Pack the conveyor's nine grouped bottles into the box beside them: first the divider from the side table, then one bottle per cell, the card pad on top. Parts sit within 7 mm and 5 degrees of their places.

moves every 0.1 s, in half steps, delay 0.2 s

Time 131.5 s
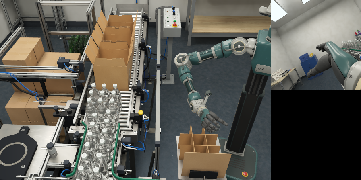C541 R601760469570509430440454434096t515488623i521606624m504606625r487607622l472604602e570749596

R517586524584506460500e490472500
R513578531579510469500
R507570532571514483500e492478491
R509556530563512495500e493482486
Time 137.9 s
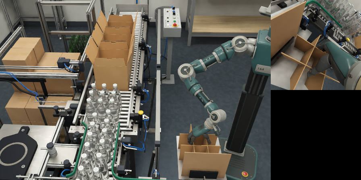C541 R587828497514599494401514507096t515491624i521603625m504604625r488604622l472603603e573752570

hold
Rt500507501i500496500m500494500r500495500l500498501
Rt500513501i500490500m500489500r500489500l500493503
Rt500511500i500497500m500488500r500488500l500493503
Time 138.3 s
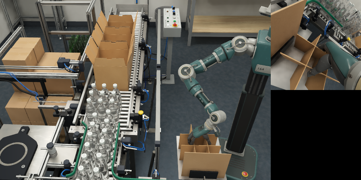C541 R587829497514599494401514507096t515491624i521602625m504603625r488604622l472603603e573753570

Rt500498500i500505498m500488500r500488500
Rt500506501i500501500m500498500r500499500l500497502
Rt500525501i500490502m500497500r500498500
Rt501545498i499479503m500495500r500502500
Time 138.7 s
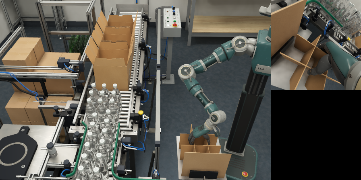C541 R587829497514599494401514507088t516494624i521600625m504592625r487592622l472596606e573753570

Rt500542496i499481502m501488499r500495500
Rt499539495i500479501m501485499r501493501l501496501
Rm501484499
Rt498538495l501498501
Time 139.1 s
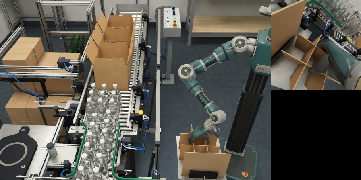C541 R587829497514599494401514507077t517504625i520596627m504595625r487595621l472596607e573753570

Rl500497501
hold
R502496501t497538495m501485499l500498501
R503480503l500498501
R499458504
R492430506500502500500r501494500l501498501
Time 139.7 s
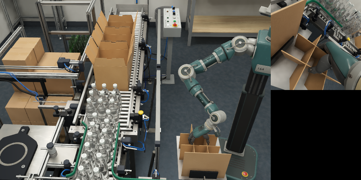C541 R587829497513599494401514507076t517503625i521595627m504595625r487594622l472594607e573753570

R482408509500504500500
R470394511500506500500e475448524
R460390514500508500500e477444525
R454390512500510500500t497539495i499481501l501496502e480446528
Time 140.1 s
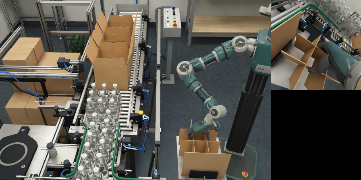C541 R586819498513599494401514508076t516503625i521594627m504594625r488594622l472596607e570748573

R454390512503510500500e483452527
R453392510503510500500e486454520
R454392509500510500500
R451392503500512500500
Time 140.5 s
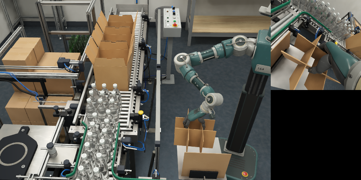C541 R576795501513599493402514514076t516503625i521595627m504594625r488594622l472595607e566737578

R450392498502514501500l500498501
R449394487502516501500
R450396479500516500500e497462472
R449400471500518500500t497538495l501496502e499452460
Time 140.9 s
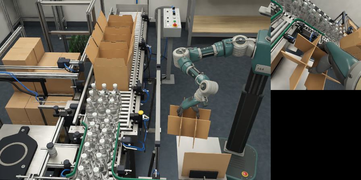C541 R566773502513599492404514523076t516503625i521595627m504594625r488594622l472596607e564729580

R447402464502520501500e501432452
R447406454500522503500
R445406450499524502500
R450412451499524502500e520418438
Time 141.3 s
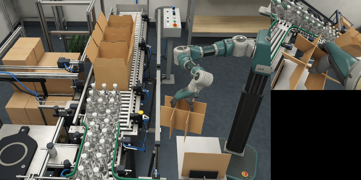C541 R555753496512599491407515534076t516503625i521594627m504594625r488594622l472595607e564720572

R452416455499522502500e525416438
R462432464500516503500e526442446
R476454475500512503500e523464457
R489478488e512484476
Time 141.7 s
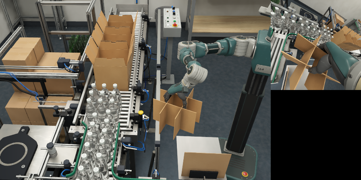C541 R544735486511599489414515549076t516503625i521594627m504594625r488594622l472595607e568704559

R498492496499502502500
R503498503
hold
hold
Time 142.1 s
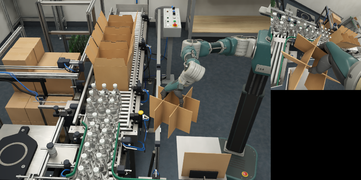C541 R540729482510599489417514554076t516503625i521594627m504594625r488594622l472595607e571699554

hold
hold
Rt496539495i500481501l501497501 B502498495
B505494487
B509489477
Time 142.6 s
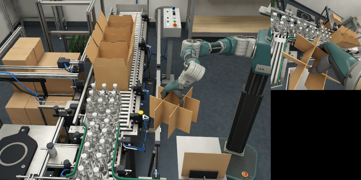C541 R540729483509599489417514553076t516503625i521594627m504594625r488594622l472595607e571700554

Rl500495502 B512485468
B515481459
B518477450
Rl501498501 B521473442
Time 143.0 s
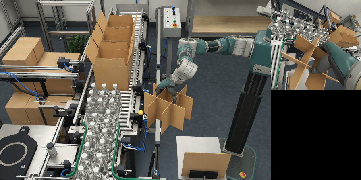C541 R530729490509599488420514558076t515503625i521594627m504594625r488594622l472595607e565700559

B523469435
B525466428
Rt498538495l500495502 B527463423
B528461419
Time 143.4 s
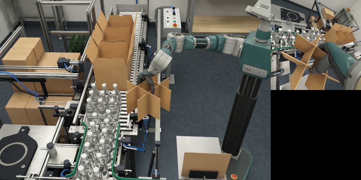C541 R505729513507599487430514570076t515503625i521594627m504594625r488594622l472597606e550700577

B529460416
B530459413
B530458412
B530458412
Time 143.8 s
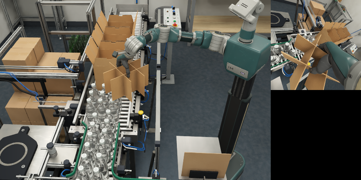C541 R475729553504599486447514584076t515503625i521594627m504594625r488594622l472596607e533700605

B530458414
B529460416
B528461419
B526464423
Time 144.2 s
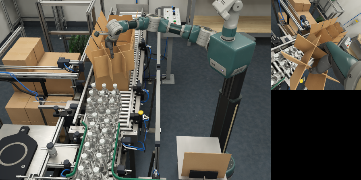C541 R454729604500599485469514594076t515503625i521594627m504594625r488594622l472596607e523700640

B525466428
B523469435
Rt499539495i500482501m501486499 B521473442
R503498497 B518477450
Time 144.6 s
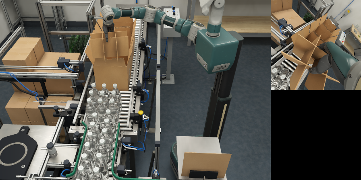C541 R446729652497599485491514599076t515503625i521594627m504594625r488594622l472596607e521700672

B515481458
B512485467
B509489477
B506494486
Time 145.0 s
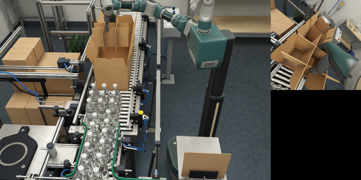C541 R446729682495599486504514599076t515503625i521594627m504594625r488594622l472596607e524699693

hold
hold
hold
hold
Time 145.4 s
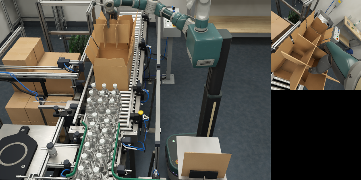C541 R448729695494599486510514598076t515503625i521594627m504594625r488594622l472596607e525699700

hold
R495510493503500500500e492500491
R490524484507498498500e487496484
R482540472513496497500e479500475
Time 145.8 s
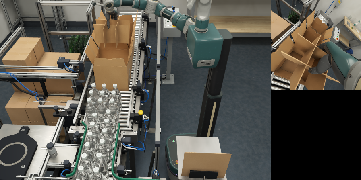C541 R448729694494599486510514598076t515503625i521594627m504594625r488594622l472596607e525700699

R479548469514496499500
R483548476510498498500
R493540489t500539496i499482501r500493500
R503532497
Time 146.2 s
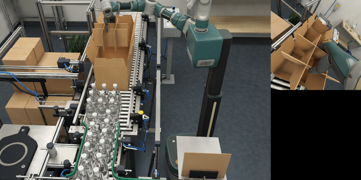C541 R444736691496600493508507599076t515503625i521594627m504594625r488594622l472596607e522700696

R506528499
R505522497
R502516494
R501510486
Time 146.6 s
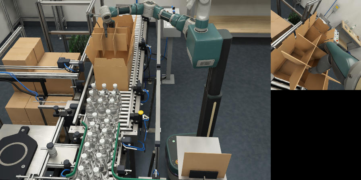C541 R443744690497600495508506600076t516503625i521594627m504594625r487594622l472595607e521703695

R501506477
R502508481
R504512493499500502500
R502518504496500499500
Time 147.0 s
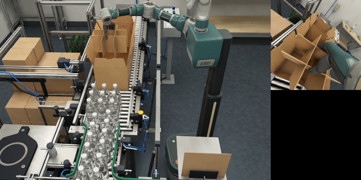C541 R442747688497600495508506600076t516503625i521594627m504594625r487594622l472595607e520705694

R499524507493500496500t498539495l501497501
R495528512491500495500
R496532515491500492500
R496530515492500491500m500486499l501495502
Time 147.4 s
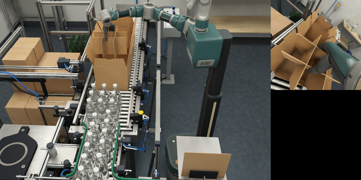C541 R442751688498600492508508599076t516503625i521594627m504594625r487594622l472595607e520707695

R495524512494500492500
R498516506
R502510501
R504504498
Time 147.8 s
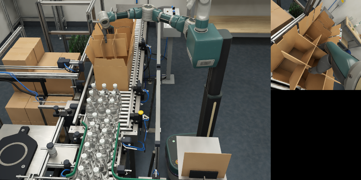C541 R440757691503599486509514599076t516503625i521594627m504594625r487594622l472595607e518710693

hold
hold
hold
Rt496539495
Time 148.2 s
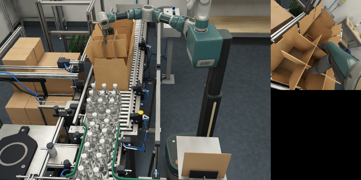C541 R440759691503599486509514599076t516503625i520594627m504594625r487594622l472595607e518710693

hold
hold
R505496497
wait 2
R503498497
hold
R503500497500500497500
R504506498500498497500e494498492
R504510495t495539495i500482501m501486499r501493500
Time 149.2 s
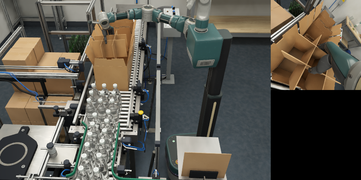C541 R440759691503599486509514599076t516503625i520594627m504594625r487594622l472595607e518710693

R504510495500498500500
R504508495500498500500
R504510498
R504510498
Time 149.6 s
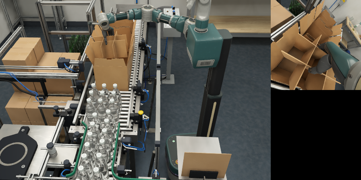C541 R440761691505599485508514599076t516503625i521594627m504594625r487593622l472595607e518710692

R504510498
R503508497
R503506497
R500504497
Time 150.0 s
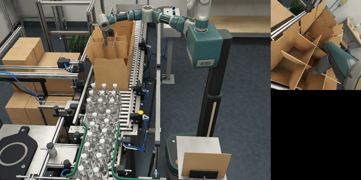C541 R441763691505599485507514599076t516503625i521594627m504594626r487593622l472595607e518711693

R494502498
R494504498t494539495
R500506497
R506510499500500503500
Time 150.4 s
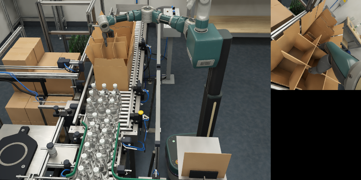C541 R440764691505599485508514599076t516503625i521594627m504594626r487593622l472595607e517712692

R508510499
R510508498502500504500
R509508495501500506500
R511508496501500506500
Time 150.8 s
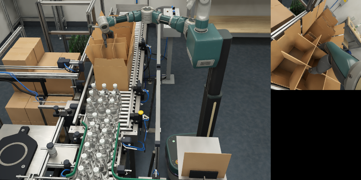C541 R439766691504599486507514599076t515503625i521594627m504594626r487594622l472595607e518713692

R513508497501500506500
R513508497501498506500
R513508497501500506500
R513506497501500506500
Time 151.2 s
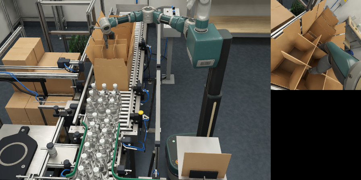C541 R441769691500599486507514599076t515503625i521594627m504594626r487594622l472595607e520714695

hold
R505500497
hold
hold
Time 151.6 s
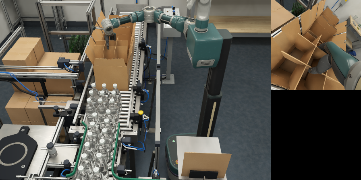C541 R442770691497599487506514599076t515503625i521594627m504594626r488593622l472595607e522715698

R504498498
R504504498
R504520498
R504544498
R504568498e494528492
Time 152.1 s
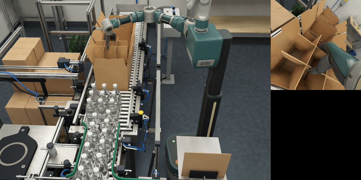C541 R442771691497599486506514599076t515503625i521594627m504594626r488594622l472595607e522715698

R504584498e493530489
R504590498
R504590498
R504590498
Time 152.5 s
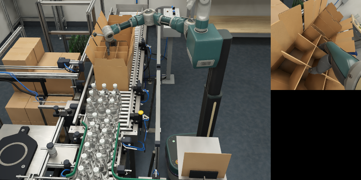C541 R442786691497599486506514599076t515503625i521594627m504594626r488594622l472595607e521720697

R504590498
R504590498500500503500
R505588497e490542474
R504578498
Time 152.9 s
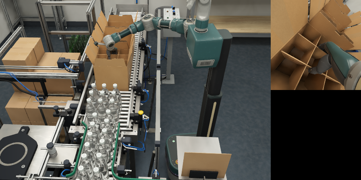C541 R442805691497599486506514599076t515503625i521594627m504594626r488594622l472595607e520729694

R504562498
R504544498
R504530498
R503524500
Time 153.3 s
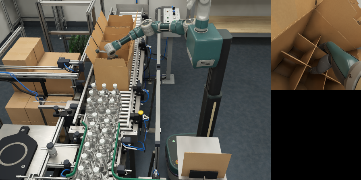C541 R442820691496599486506514599076t515503625i521594627m504594626r488593622l472595607e519736690

R503518500t496524499i500490501m501492500r501496501l500497501
R503508497t499504500i500498500m500499500r500499500l500499500
Rt500499500i500501500m500501500r500501500l500501500
Ri500502500m500502500r500502500
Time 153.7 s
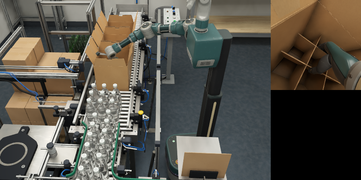C541 R442825691496599486506514599077t515502625i521594627m504594626r488594622l472595607e519740687

Rt499500501m500503500r500503500l500502499
Rt499500501i500503500m500503500r500503500l500503499
Rt499493500i500506499m500508500r500509500l500507497
Rt499489498i500507499m500509500r500511500l501507496
Rt499489497i500506498r500507500l500507496
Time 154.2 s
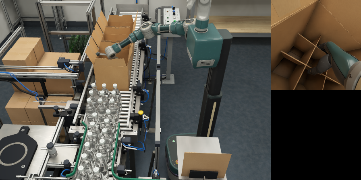C541 R442825691496599487506514599085t516497625i521597626m504597626r488596622l472596607e519740687

Rr500503500l500505497
Rt500499500l499504498
Rt501502501
hold
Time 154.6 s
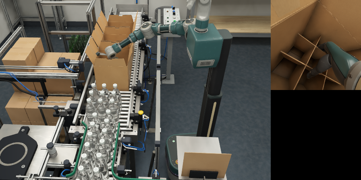C541 R442825691496599486506514599096t515486622i521604625m504606626r487606622l472603603e519740687

hold
R503480500
R501458498
R501426498
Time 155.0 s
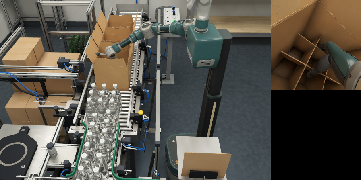C541 R442825691496599486506514599096t515488623i521604625m504606626r487607622l472605602e519740687

R503404497e507450529
R503388497e507442529
R503384497e504444524
R500382497e508450519
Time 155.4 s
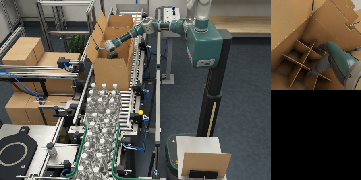C541 R442809691496599487506514599096t515488623i521604625m504606626r487607622l472605602e520733692

R501382498e507452516
R501380496e502452510
R505384488500498500500t500503501i500498501m500498500r500497500l500498501e504454508
R508394465499490504500t500504501m500499500r500495500l500496502e508460509
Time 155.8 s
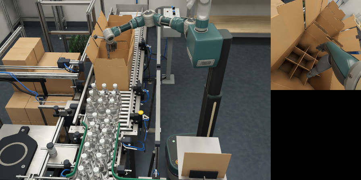C541 R442786691496599487506514599096t515488623i521604625m504606626r487607622l472605602e522722697

R512414438498484509500t500514503i500493502m500497500r500494500l500495503e510468510
R520446410497476516500t499502501i500497500m500496500r500498500l500499501e511480512
R524474393498472519500t499505500i500494500m500491500r500494500l500496502
R527496385498470519500t500507499i500492499m500489500r500489500l501492504
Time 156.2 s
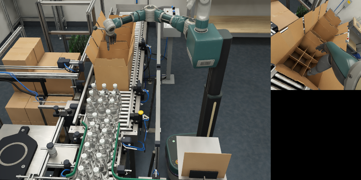C541 R444766682492599485498514599090t516496625i521599626m504604626r488601622l472601604e523714700

R524500383498470519500t500510500i500490500m500489500r500489500l501490504
R526510384496468520500t500510500i500490500m500489500r500489500l500489503
R527516382496468520500t500511500i500490500m500488500r500489500l500489501e489510488
R526526387496468520500t500510500i500490500m500488500r500489500l500494500e484512484
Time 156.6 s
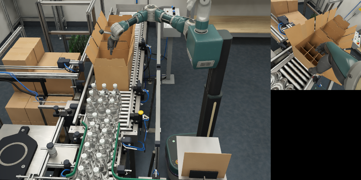C541 R447765663483597483478514597074t515503625i521590626m504592626r488591622l473593608e524713700

R526536389498468522500t500509500i500496500m500495500r500495500l500496500
R525550394498466522500t500502500i500495500m500495500r500496500l500496500
R524554398496466520500t500502500
R523560403496468520500t500505499i500495499m500497499l500498500e483538473
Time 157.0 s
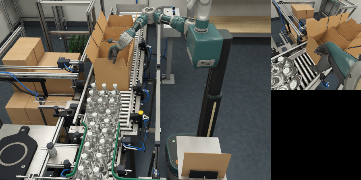C541 R452771637473593476452509588049t515516625i521579626m504579626r488579622l473582609e521716697

R522562407498472519500t501513498i500492499m500496499e480534465
R521566414497478516500t500501500i501500500m500499500
R518564422498484512500i500503500m500501500
R515554440499490507500
